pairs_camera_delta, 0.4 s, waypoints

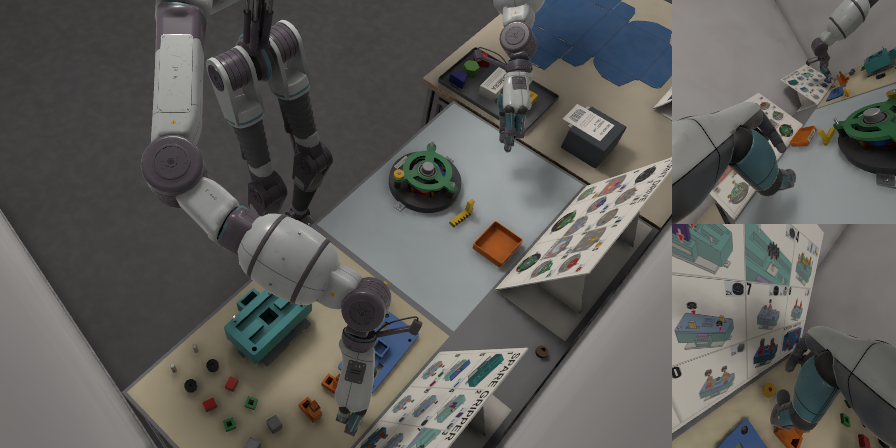R 38 368 1359, -4 56 83, -27 80 -54, 21, tips 24 29 133, 26 86 136, 9 54 92. L 431 -211 1699, -4 88 47, 0 -47 88, 18, tips 22 -31 153, 23 -85 155, 9 -54 92. Base. Camera 2249, 3 -56 -83

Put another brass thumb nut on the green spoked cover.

R: position x=+0 y=+40 z=+56 rotation rx=-1.0 ry=+0.7 rz=+0.9 grip=+1 thumb thumb_x=+0 thumb_y=+0 thumb_z=+0 index index_x=+0 index_y=+0 index_z=+0 middle middle_x=+0 middle_y=+0 middle_z=+0 | L: position x=+0 y=+0 z=-2 rotation rx=-0.1 ry=+0.0 rz=+0.0 grip=+1 thumb thumb_x=+0 thumb_y=+0 thumb_z=+0 index index_x=+0 index_y=-1 index_z=+0 middle middle_x=+0 middle_y=+0 middle_z=+0 | base forward=+0 left=+0 turn_left=+0.0
